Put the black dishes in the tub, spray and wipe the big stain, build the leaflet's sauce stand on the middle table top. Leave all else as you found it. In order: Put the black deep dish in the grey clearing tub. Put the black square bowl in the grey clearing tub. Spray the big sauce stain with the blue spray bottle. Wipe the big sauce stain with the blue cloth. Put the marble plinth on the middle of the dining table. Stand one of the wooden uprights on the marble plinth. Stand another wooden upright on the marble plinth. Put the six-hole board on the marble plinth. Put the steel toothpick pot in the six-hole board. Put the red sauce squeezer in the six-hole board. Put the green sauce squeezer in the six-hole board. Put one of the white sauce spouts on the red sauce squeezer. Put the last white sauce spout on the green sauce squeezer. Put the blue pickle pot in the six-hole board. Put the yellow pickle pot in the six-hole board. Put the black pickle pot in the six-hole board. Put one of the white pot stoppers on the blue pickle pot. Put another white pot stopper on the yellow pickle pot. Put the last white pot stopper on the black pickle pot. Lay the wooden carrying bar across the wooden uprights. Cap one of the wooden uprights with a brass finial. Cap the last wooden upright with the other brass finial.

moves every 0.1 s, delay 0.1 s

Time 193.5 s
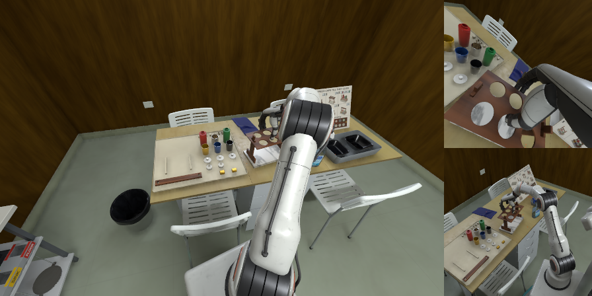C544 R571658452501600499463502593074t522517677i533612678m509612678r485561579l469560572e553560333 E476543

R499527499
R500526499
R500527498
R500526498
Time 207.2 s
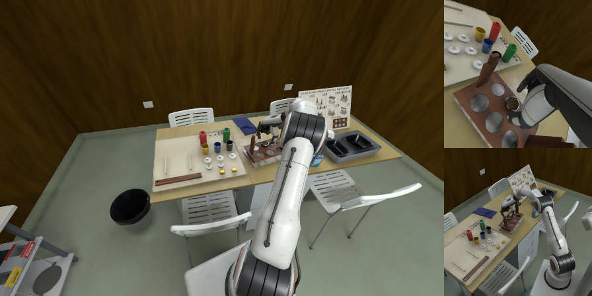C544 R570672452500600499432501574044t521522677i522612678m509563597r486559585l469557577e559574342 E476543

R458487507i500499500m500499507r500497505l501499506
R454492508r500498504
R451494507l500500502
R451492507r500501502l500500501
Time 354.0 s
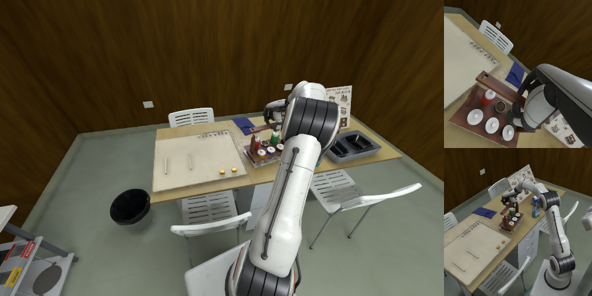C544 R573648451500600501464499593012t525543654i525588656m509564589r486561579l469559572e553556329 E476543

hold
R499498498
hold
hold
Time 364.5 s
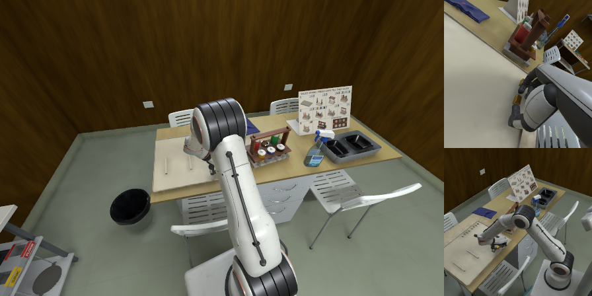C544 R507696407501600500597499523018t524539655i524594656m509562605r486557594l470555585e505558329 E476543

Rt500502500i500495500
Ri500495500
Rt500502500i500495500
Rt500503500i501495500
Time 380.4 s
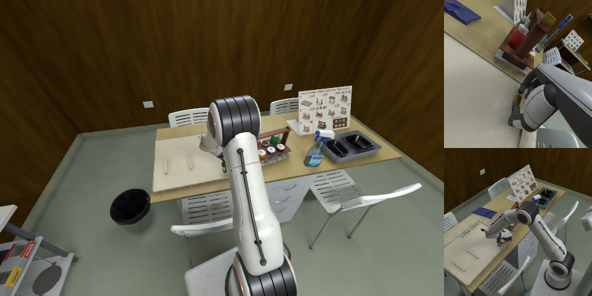C544 R524696411501600500598499522019t524538655i524595657m509562605r486557594l470556585e513557331 E476543

hold
Rt500502500i500497500
Rt500505500i501495500
Ri501495500
Ri501495500
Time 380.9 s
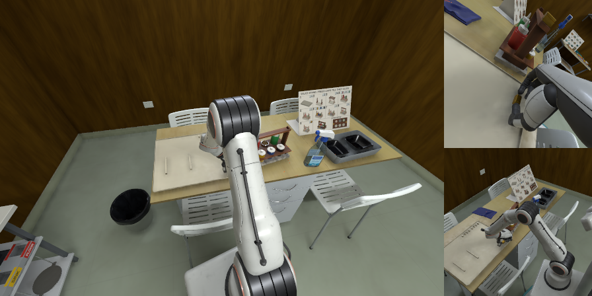C544 R524696411501600500598499522015t524541655i524592657m509562605r486557594l470556585e513557331 E476543

Ri500495500
Rt500502500i500495500
Rt500502500i500499500
Rt501502499i501496498r500500499
Rt501510495i502489494m500500496r500501496l500500497
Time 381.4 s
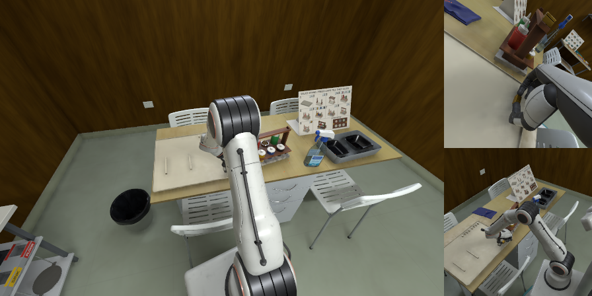C544 R524696411501600500598499522010t524543655i525588657m509562605r486557594l470556585e513557331 E476543

Rt502517492i504482490r500500496l501500496
Rt502519491i504482490m500500495r500500496l501501496
Rt502520491i503480490m500500495r500500496l501501496
R501497499r500501496
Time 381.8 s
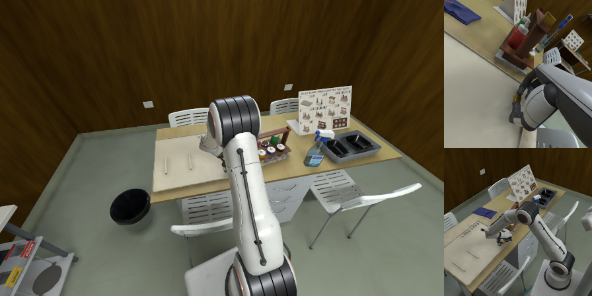C544 R524696411501600500598499522009t525544654i527586656m509562601r486557590l470556581e513557331 E476543

R503487499500499500500t502520491m500500496r500501496l501501497
R508477500500497501500m500500496r500501496l500501497
R519474501500491501500
R531475502499485501500m500500496r500501496l500501497
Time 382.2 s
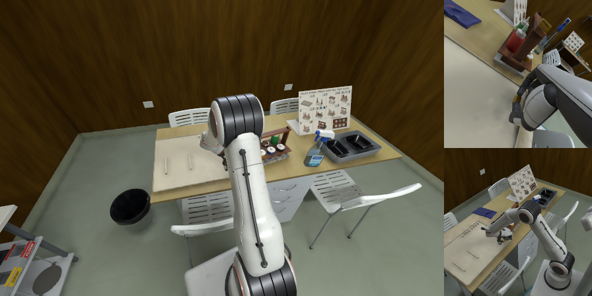C544 R525691411500600500597500524009t525544655i525586657m509562595r486558585l470558577e515554328 E476543

R537475503498483501500
R538474503498482501500m500501497l500501497
R536473504499482501500m500502498r499502498l500501498
R536472505499482500500
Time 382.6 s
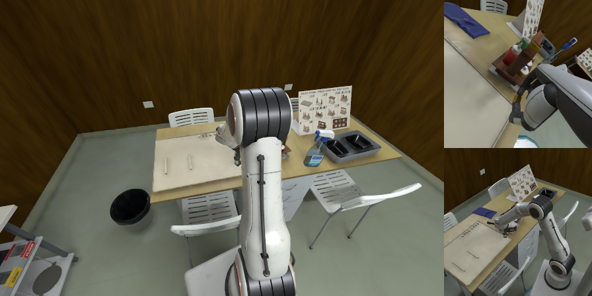C544 R540680413499600497588502548009t525544655i525586657m509562591r486559581l469559574e524546318 E476543

R535470506499482499500
R534469506499482499500
R534468507499482498500
R533468509499482497500
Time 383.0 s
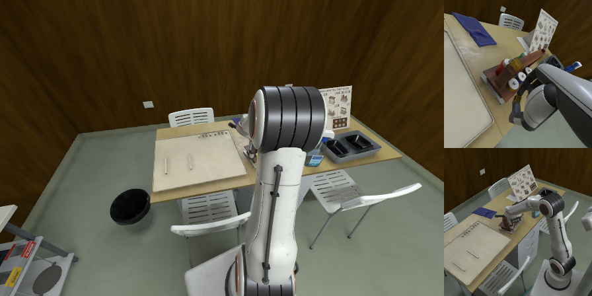C544 R555668415500600495571504570010t525544655i525586657m509564590r486560580l469560572e532541309 E476543

R531468510499482497500
R530469511499482496500
R529470512500482495500
R528470514501482495500
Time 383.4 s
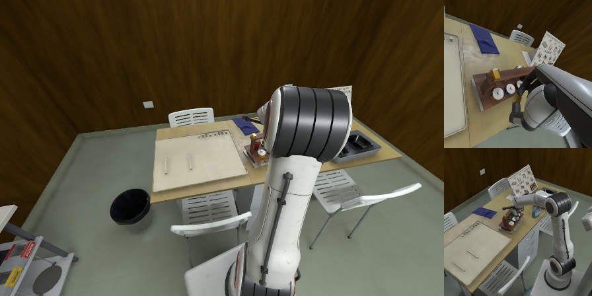C544 R570654420506600493549503587010t525544655i525586657m509564590r486560580l469560572e536539304 E476543

R525473514502482496500
R523476515502482496500
R521480516503483495500
R520482517504484495500
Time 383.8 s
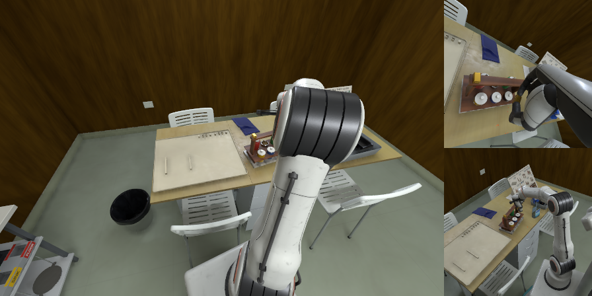C544 R581642427515599498524499597010t525544655i525586657m509564590r486560580l469560572e540540304 E476543

R518486517505484496500
R516490517506484496500
R515494518506484496500
R514497519506484497500
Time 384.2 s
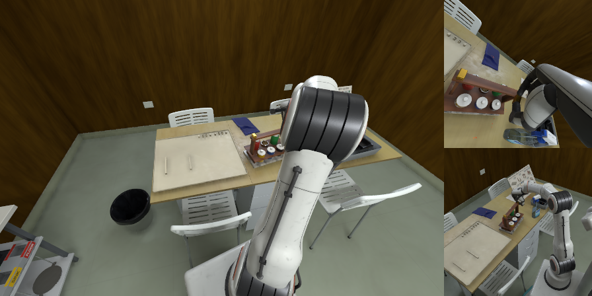C544 R590636436521597508499492600010t525544655i525586657m509564590r486560580l469560572e544541307 E476543

R513501520507484498500
R512505520508484498500
R512509520508485498500
R511512521508485499500
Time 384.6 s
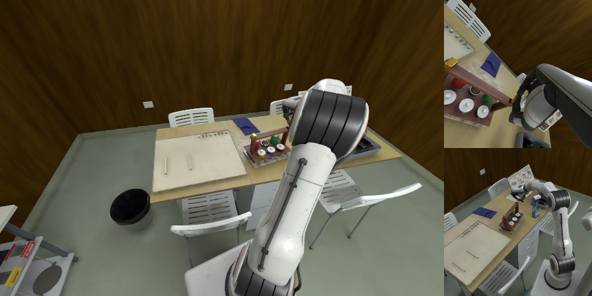C544 R596636446522595522474483595010t525544655i525586657m509564590r486560580l469560572e551546314 E476543

R508516518508487500500
R504520509505492500500
R500518502
R498509499501499500500
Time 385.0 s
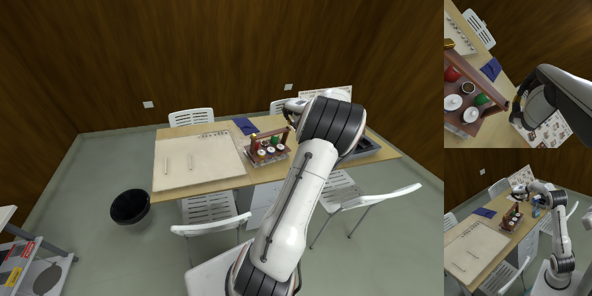C544 R600643454518592535457476587010t525544655i525586657m509564590r486560580l469560572e558553321 E476543

R499502499
hold
hold
hold
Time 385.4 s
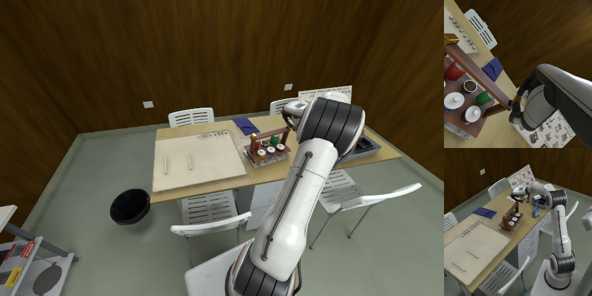C544 R600645454518592535457475587010t525544655i525586657m509564590r486560580l469560572e559554323 E476543

hold
R498498498
R497498498
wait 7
Rt501521490m500500499r500501499
R500499498
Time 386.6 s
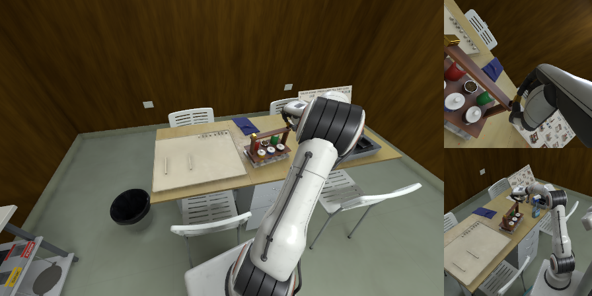C544 R600645454518592535457475587010t525544655i525586657m509564590r486560580l469560572e558554322 E476543

R500500497498499503500
R501501496496498504500
R501502497497498504500
R500502498498498503500
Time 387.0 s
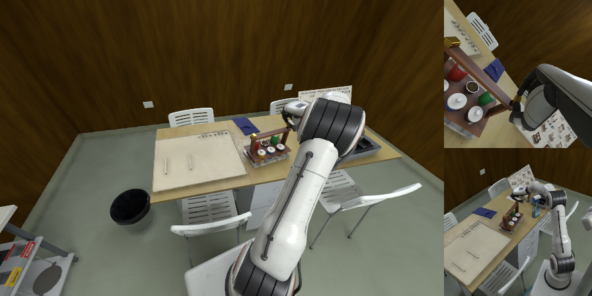C544 R600646453514593533456476587010t524544655i525586657m509564589r486561579l469560572e560555323 E476543

R500502500
R500502503
R500503503
R501502502
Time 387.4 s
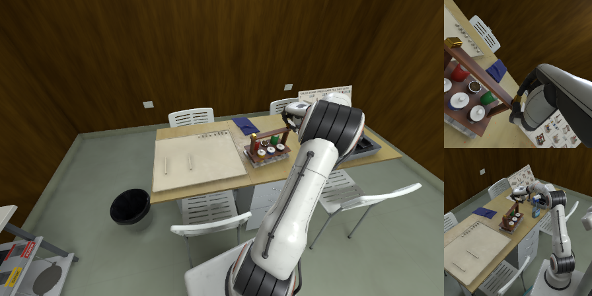C544 R600647454511594531455477586010t524544655i525586657m509564589r486561579l469560572e561557325 E476543

R501500502498501503500
R501500503495501506500
R501502503492501507500
R501502503489501508500
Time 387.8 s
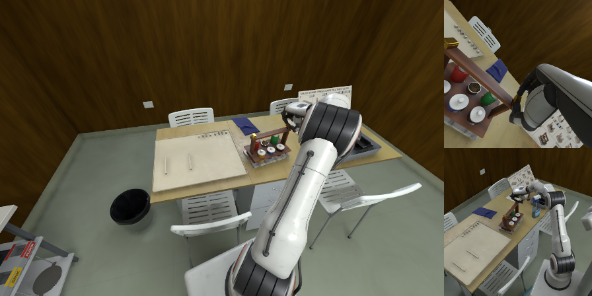C544 R600649455507596527457478588010t524544655i525586657m509564589r486561579l469560572e563560328 E476543

R501501503486502508500
R501502502485502507500
R500502501487501506500
R500502500490500504500
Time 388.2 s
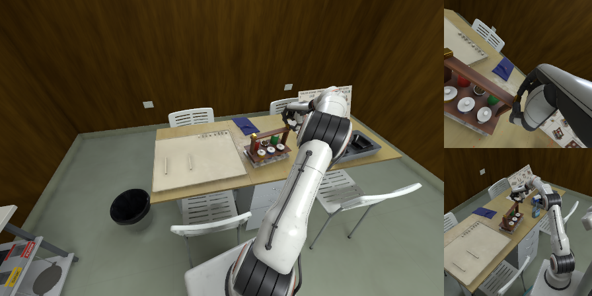C544 R600650455496600507461492592010t524544655i525586657m509564589r486561579l469560572e568570335 E476543

R500500500495500502500
R499499499
hold
hold
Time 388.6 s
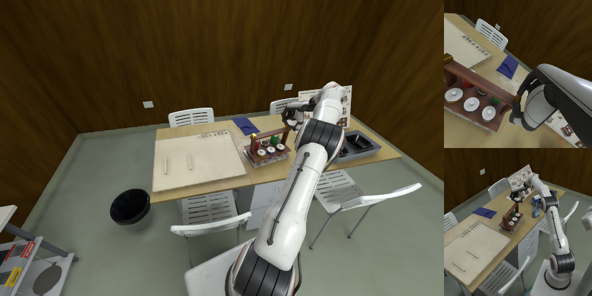C544 R600651455492600498461499592010t524544655i525586657m509564589r486561579l469560572e570578340 E476543

R499499499499500499500
R499501499
R499504499499500500500
R500508498
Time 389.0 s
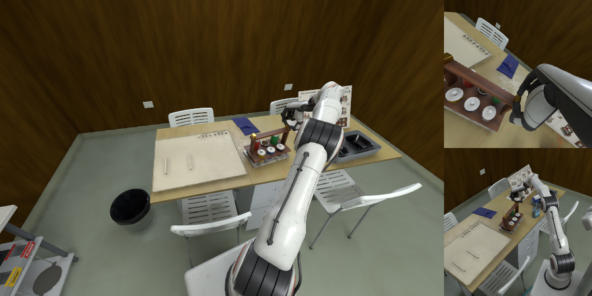C544 R600651455493600497461500592010t524544655i525586657m509564589r486561579l469560572e569578340 E476543

R500513498
R500516498
R499516498
R499515498
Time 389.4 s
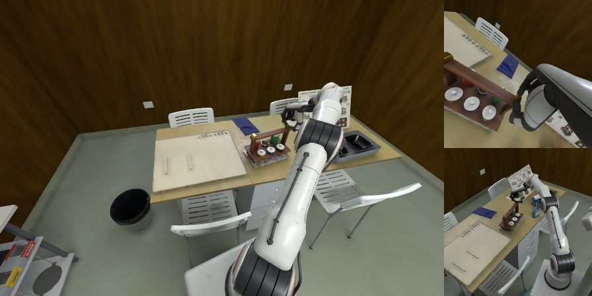C543 R601652456493600498462500592010t524544654i525586656m509564589r486561579l469560572e570578341 E476543

R499511498
R499507498
R499504498
R499502498
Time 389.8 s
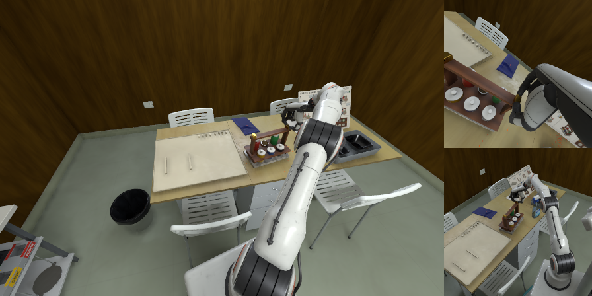C544 R600652455493600497462500592010t524544654i525586656m509564589r486561579l469560572e570578341 E476543

hold
hold
R500497499
R500492499
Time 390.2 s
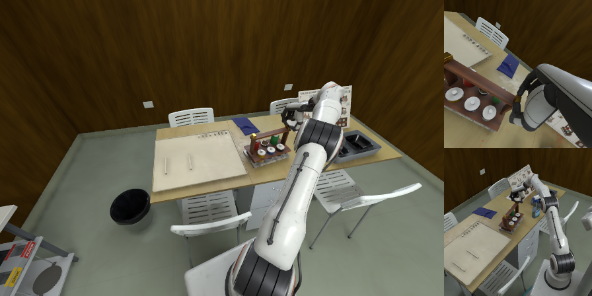C544 R600652455493600497462500592010t524544654i525586656m509564589r486561579l469560572e570578340 E476543

R499492498
R499494498
hold
hold
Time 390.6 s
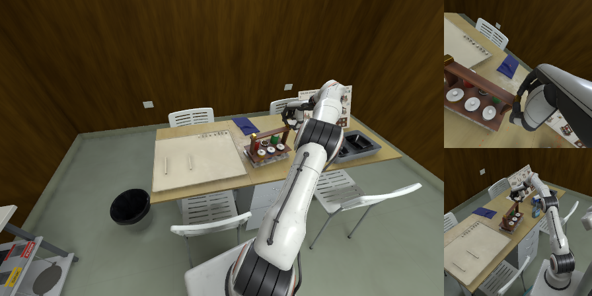C544 R600650455493600496462501592010t524544655i525586657m509564589r486561579l469560572e569578340 E476543

R500503499t501511496i502489495
R500506499t501500500i500499500
R499504498t500499500i500501500
R499501498t500498500i500502500
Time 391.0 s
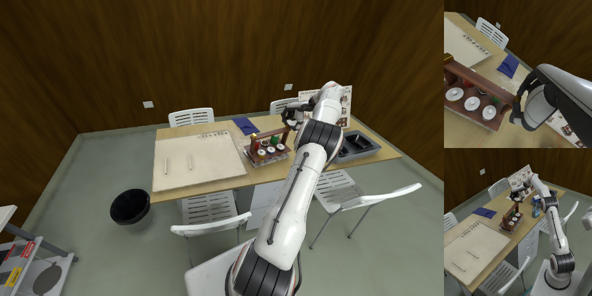C544 R600652455493600496461501592010t524544655i525586657m509564589r486561579l469560572e570578340 E476543

Rt500497500i500503500
Rt500497500i500503500
Rt499492500i498510500m500499506r500498505l501498504
Rt498488504i498513501m500499508l500498504
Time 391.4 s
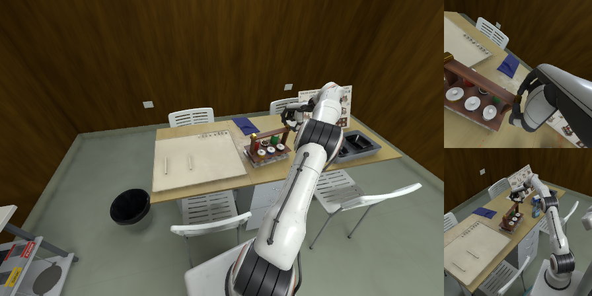C544 R600652455493600496461501592015t524541655i525589657m509564589r486561579l469560572e570578340 E476543

Rt499491502m500499508r500496506l501497508
Rm500500509r500499507l500499505
Rt500500499m500500508l501500505
R500496499m500500506r500500506l501500502
